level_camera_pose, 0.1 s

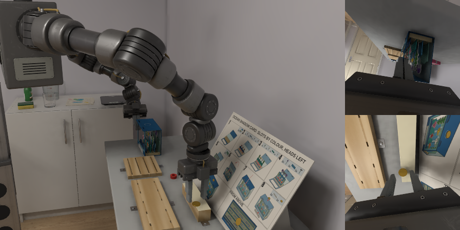R 80 533 878, 0 100 0, 91 0 40, 38. L -154 517 1447, 22 57 -79, 96 2 29, 1. Base. Camera 602, 0 30 95, 100 -1 0
R520633470500600500591500540038 L462629612522557421596502529001 B500500500

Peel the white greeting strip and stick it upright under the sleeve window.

R520637470500600500591500540038 L461630612522557421596501527000
